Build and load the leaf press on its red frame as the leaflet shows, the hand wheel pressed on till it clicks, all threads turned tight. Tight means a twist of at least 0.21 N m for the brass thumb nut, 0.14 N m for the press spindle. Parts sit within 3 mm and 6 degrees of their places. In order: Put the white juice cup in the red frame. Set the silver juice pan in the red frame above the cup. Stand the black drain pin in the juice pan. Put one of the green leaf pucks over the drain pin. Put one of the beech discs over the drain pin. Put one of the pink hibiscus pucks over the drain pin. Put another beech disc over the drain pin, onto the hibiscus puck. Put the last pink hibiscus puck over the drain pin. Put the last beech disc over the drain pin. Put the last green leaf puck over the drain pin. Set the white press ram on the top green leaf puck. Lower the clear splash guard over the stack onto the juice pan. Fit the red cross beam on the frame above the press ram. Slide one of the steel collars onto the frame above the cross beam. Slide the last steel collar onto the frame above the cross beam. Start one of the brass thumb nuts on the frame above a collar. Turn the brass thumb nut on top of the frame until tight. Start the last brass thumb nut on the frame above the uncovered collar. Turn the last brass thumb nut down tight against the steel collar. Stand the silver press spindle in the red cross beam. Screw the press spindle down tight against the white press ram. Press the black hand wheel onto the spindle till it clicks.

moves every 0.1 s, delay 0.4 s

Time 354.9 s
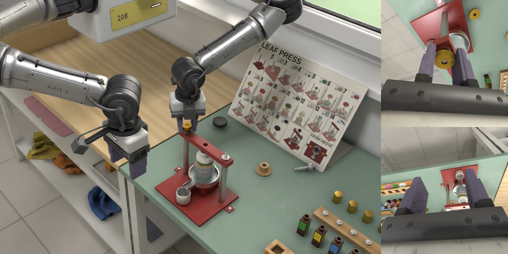C538 R469666428500600500432500573060e391595435 L501696500499600501600500505028e564612536

L500501500500514500500
hold
hold
L500500500500500500500
hold
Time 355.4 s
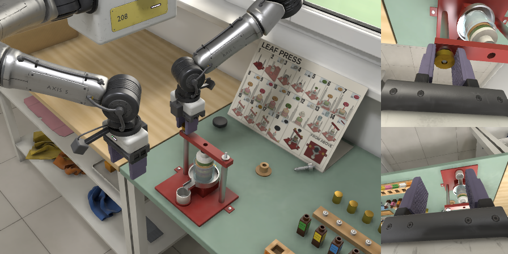C538 R469666428500600500432500573060e391595435 L501696500500600500561500420028e562608534

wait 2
L500500500500499500510
L500501500500494500508
L500501500500474500500
L500501500500454500500
L500500500500444500500
L500500500500442500500e503508503
L500500500500442500500
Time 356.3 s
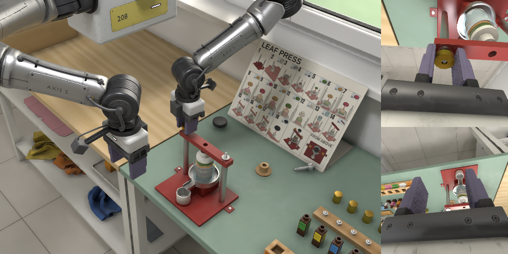C538 R469666428500600500432500573060e391595435 L501696500500600500561500420028e562608534

L500500500500442500500
L500500500500441500500
L500500500500441500500e503510504
L500500500500442500500
L500500500500442500500
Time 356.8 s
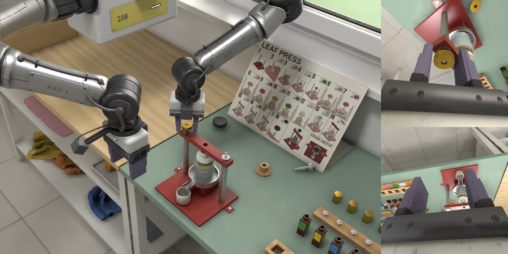C538 R469666428500600500432500573060e391595435 L501696500500600500600500504036e564613536

L500501500500441500500
L500500500500442500500e502511504
L500500500501442500500
L500499500500442500500
L500500500500442500500
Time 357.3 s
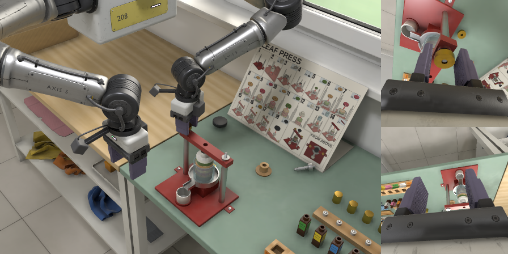C538 R469666428500600500432500573060e391595435 L501696500500600500544500590036e566619539

L500500500500442500500e502512505
L500501500500441500500
L500500500500441500500
L500500500500442500500
L500500500500442500500e500515506
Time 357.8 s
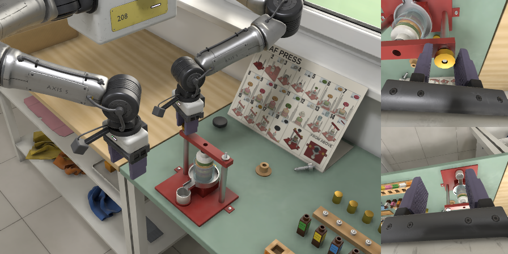C538 R469666428500600500432500573060e391595435 L501696500500600500443500582036e568626541

L500500500500442500500
L500500500500442500500
L500501500500442500500e498517506
L500500500500441500500
L500500500500441500500
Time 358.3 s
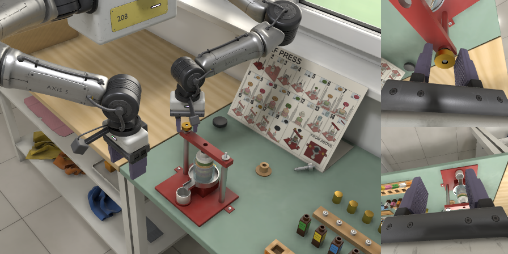C538 R469666428500600500432500573060e391595435 L501696500500600500401500489036e568634544

L500500500500442500500e497518507
L500500500500442500500
L500500500500446500500
L499500501500466500500
L500500500500487500500
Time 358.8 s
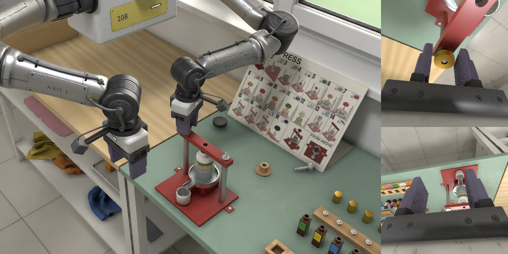C538 R469666428500600500432500573060e391595435 L501696500500600500462500407036e567644548

hold
L500500500
L499500500500501500464
hold
L500500500500503500500
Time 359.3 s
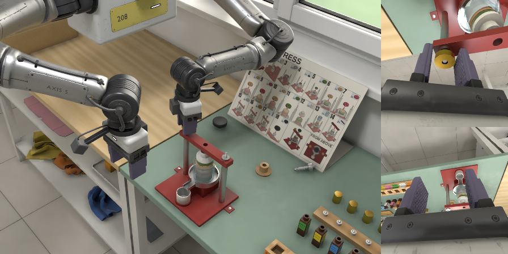C538 R469666428500600500432500573060e391595435 L501696500500600500534500406036e565651551

L500500500500509500500e502494498
L500500500500515500500
L500500500500519500500
L500500500500520500500
L500500500500519500500
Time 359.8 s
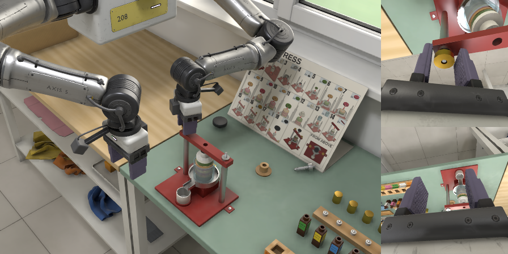C538 R469666428500600500432500573060e391595435 L501696500500600500532500405036e565651551

L500500500500521500500
L500500500499535500500e504485495
L500500500499547500500
L500500500500541500500
L500500500500528500500
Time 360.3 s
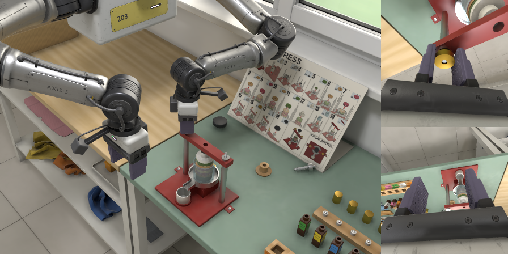C538 R469666428500600500432500573060e391595435 L501696500500600500501500400028e566648550

L500500500500521500500
L500500500500519500500
L500500500500519500500
L500500500500522500500
L500500500500535500500e502487496
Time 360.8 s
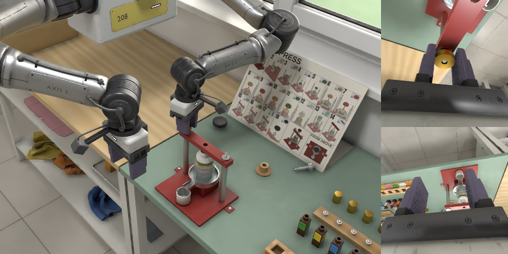C538 R469666428500600500432500573060e391595435 L501696500500600500441500419028e567641547

L500500500500546500500
L500500500500541500500
L500500500500528500500
L500500500500521500500
L500500500500519500500
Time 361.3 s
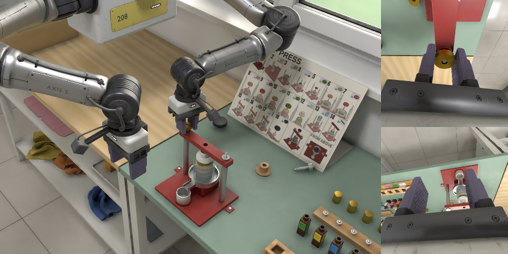C538 R469666428500600500432500573060e391595435 L501696500500600500412500453028e568637546

L500500500500519500500e500493497
L500500500500519500500
L501500500500519500500
L501500500500519500500
L501500500500519500500
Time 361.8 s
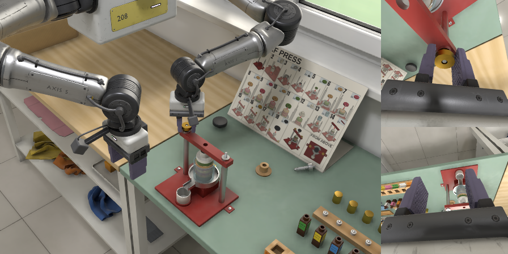C538 R469666428500600500432500573060e391595435 L501696500500600500400500506028e568633544

L501500500500519500500
L501500500500519500500
L501500500500522500500e500491497
L501500500500535500500
L501500500500547500500
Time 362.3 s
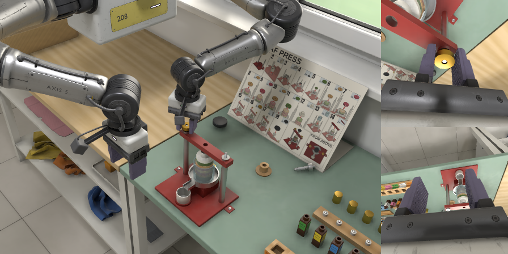C538 R469666428500600500432500573060e391595435 L501696500500600500409500541028e568630543

L501500500500541500500
L501500500500528500500
L501500500500521500500
L501500500500519500500
L501500500500519500500e499494498
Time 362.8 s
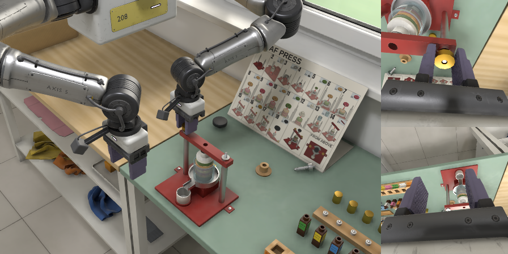C538 R469666428500600500432500573060e391595435 L501696500500600500445500583028e567626541

L501500500500522500500
L501500500500535500500
L501500500500549500500
L501500500500556500500e496486494
L501500500500555500500
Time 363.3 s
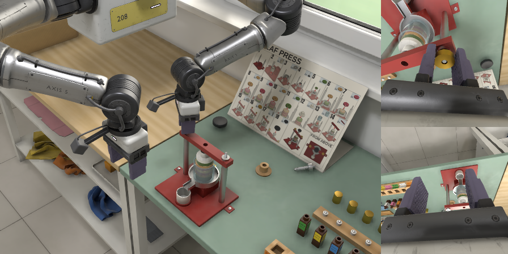C538 R469666428500600500432500573060e391595435 L501696500500600500485500599028e567623540

L501500500500543500500
L501500500500529500500
L501500500500521500500
L501500500500519500500
L501500500500519500500
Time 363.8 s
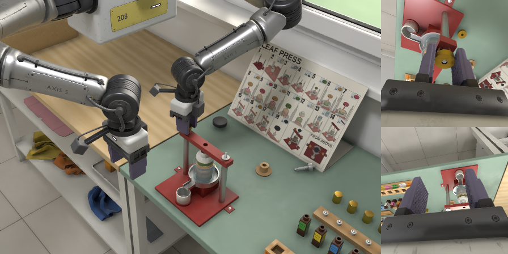C538 R469666428500600500432500573060e391595435 L501696500500600500564500577028e566617538

L501500500500519500500
L501500500500519500500
L501500500500519500500e497494497
L501500500500519500500
L500500500500519500500
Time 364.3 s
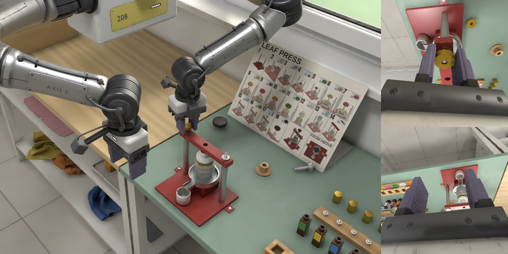C538 R469666428500600500432500573060e391595435 L501696500499600500591501543028e565615537

L500500500500519500500
L500500500500522500500
L500500500500535500500
L500500500500547500500
L500500500500541500500
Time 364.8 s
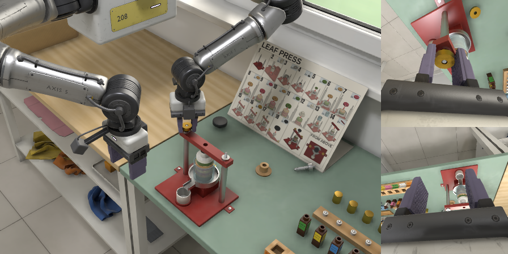C538 R469666428500600500432500573060e391595435 L501696500499600500600500508028e564613536

L500500500500528500500e498494497
L500500500500521500500
L500500500500519500500
L500500500500519500500
L500500500500518500500
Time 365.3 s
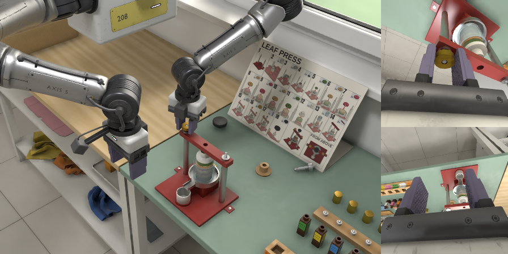C538 R469666428500600500432500573060e391595435 L501697500500600500586501448028e563610535

L500500500500511500500
hold
hold
L500500500500499500510
L500500500500495500509
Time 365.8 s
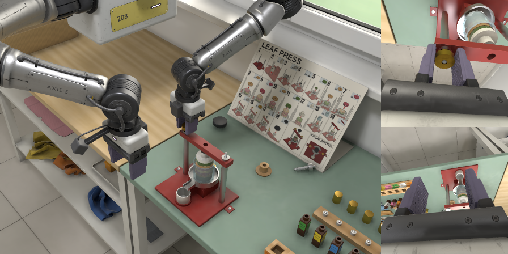C538 R469666428500600500432500573060e391595435 L501697500500600500561501421028e562608534

L500500500500476500500e501502501
L500500500500454500500
L500500500500444500500
L500500500500442500500e503508503
L500500500500441500500
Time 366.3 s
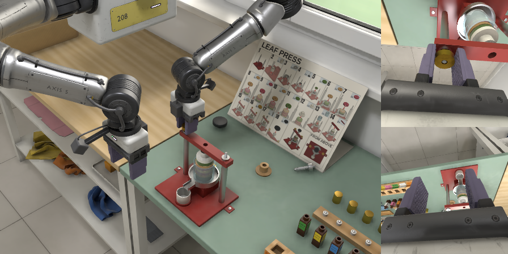C538 R469666428500600500432500573060e391595435 L501697500500600500564501423028e563608534

L501500500500442500500
L500501500500442500500
L500500500500441500500
L500500500500441500500e502509503
L500500500500442500500
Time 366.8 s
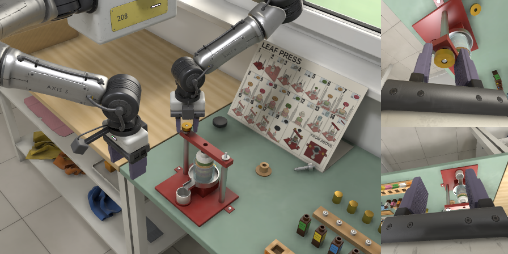C538 R469666428500600500432500573060e391595435 L501696500499600500599501515037e564612536

L500500500501442500500
L500500500501442500500
L500500500500442500500
L500500500500442500500e502513505
L500501500500441500500
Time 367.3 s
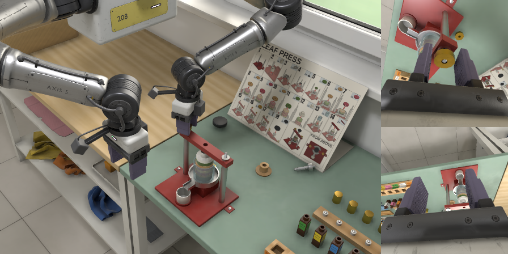C538 R469666428500600500432500573060e391595435 L501697500500600500534500594037e566618538

L500500499500441500500
L500500500500442500500e501514505
L500500501500442500500
L500500500500442500500
L500500500500442500500e500515506
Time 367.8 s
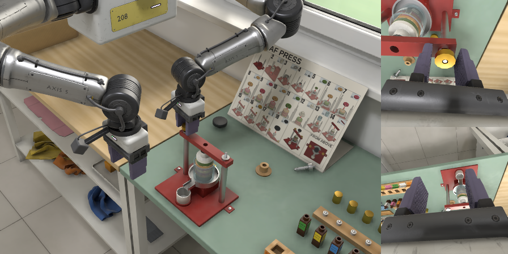C538 R469666428500600500432500573060e391595435 L501697500500600500434500575037e568626541

L500500500500442500500
L500501500500441500500
L500501500500442500500e498517506
L500500500500442500500
L500500500500442500500
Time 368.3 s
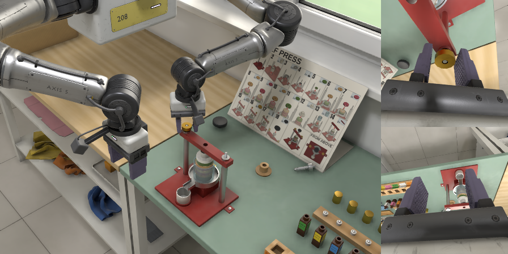C538 R469666428500600500432500573060e391595435 L501696500500600500402500479037e568634544

L500500500500442500500e496518507
L499500500500441500500
L500500500500445500500
L500501501500466500500
L500500500500487500500
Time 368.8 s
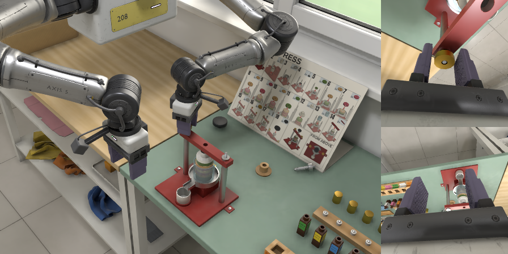C538 R469666428500600500432500573060e391595435 L501697500500600500472500404037e567644548

hold
hold
L500500500500502500463
L500500500500506500500e502495498
L500500500500525500500
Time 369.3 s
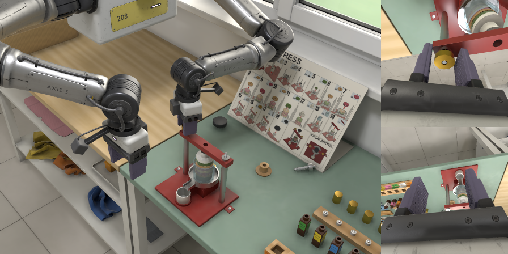C538 R469666428500600500432500573060e391595435 L501697500500600500535500406037e565651551

L500500500500545500500
L500500500499556500500e505479492
L500500500500558500500
L500500500500559500500
L500500500500558500500
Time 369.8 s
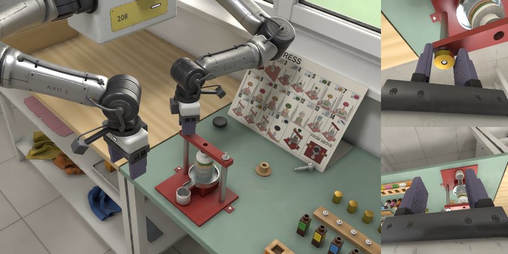C538 R469666428500600500432500573060e391595435 L501697500500600500510500400030e566649550

L500500500500558500500e502480492
L500500501500558500500
L500500501500559500500
L500500501500556500500
L500500501500543500500
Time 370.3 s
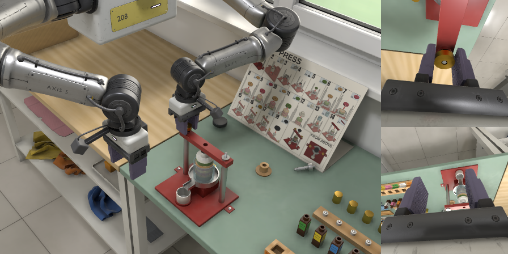C538 R469666428500600500432500573060e391595435 L501697500500600500418500443028e567640546

L501500501500528500500e500491497
L501500501500521500500
L501500501500519500500
L501500501500519500500
L501500501500522500500
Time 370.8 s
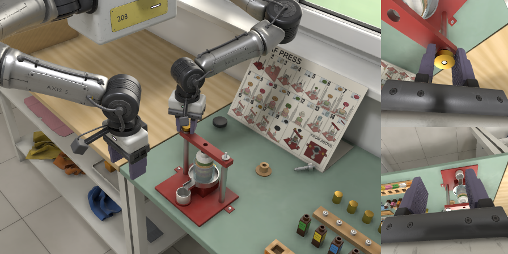C538 R469666428500600500432500573060e391595435 L501697500500600500405500531028e568631543

L501500501500535500500e499489496
L501500501500549500500
L501500500500556500500
L501500500500558500500
L501500500500559500500e497485494
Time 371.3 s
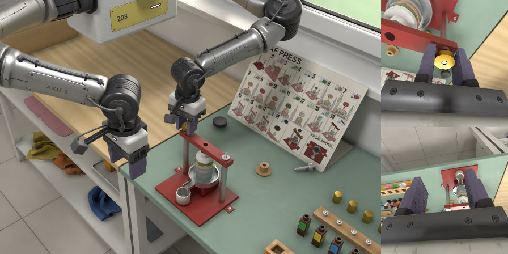C538 R469666428500600500432500573060e391595435 L501697500500600500424500565028e568628542

L501500500500559500500
L501500500500558500500
L501500500499558500500
L501500500499558500500e495486494
L501500499499558500500
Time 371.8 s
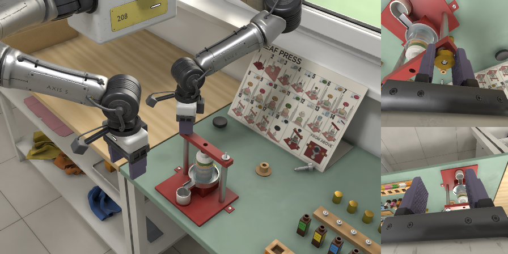C538 R469666428500600500432500573060e391595435 L501697500499600500518500598028e567621539

L501500499499558500500
L501500499499559500500
L501500499499559500500
L500500499500558500500
L500500499500558500500e494488495
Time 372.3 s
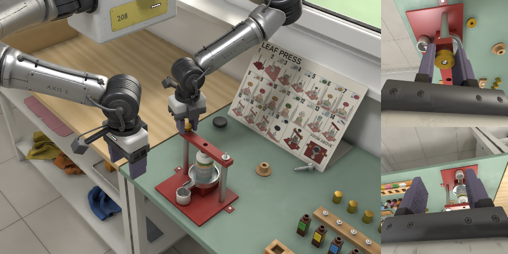C538 R469666428500600500432500573060e391595435 L501697500500600500595500533028e565614536

L500500499500555500500
L500500499500535500500
L500500499500513500500
hold
hold
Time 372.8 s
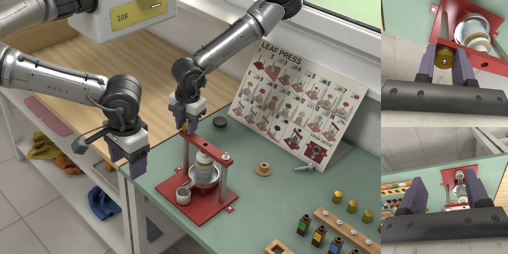C538 R469666428500600500432500573060e391595435 L501697500500600500574500433028e562609534

L500500499500499500510
L500500499500495500508
L500500499500475500500
L500500500500454500500
L500500501500444500500
L500500501500442500500e503508503
